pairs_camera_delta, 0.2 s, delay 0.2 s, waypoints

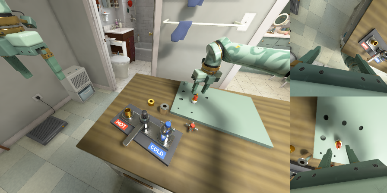R 288 -29 522, 1 73 68, 100 -4 3, 44. L -339 -72 323, 0 73 69, 100 6 -6, 110. Base. Camera 441, 0 -73 -69

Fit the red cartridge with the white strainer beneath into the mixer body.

R: position x=+0 y=+4 z=+4 rotation rx=+0.0 ry=-0.2 rz=-0.1 | L: position x=+0 y=+0 z=-1 | base forward=+0 left=+0 turn_left=+0.0
